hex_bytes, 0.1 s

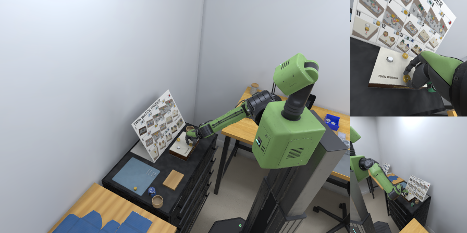R 122 1197 1110, 0 100 1, -61 0 80, 4, tips 4 33 124, 25 59 126, 7 44 69, -10 42 61. Base. Camera 2147, 1 66 76, 100 -2 0

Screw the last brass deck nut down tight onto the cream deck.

800800800800800800FFF80C8027FE7F2805801800800800800800800800800800
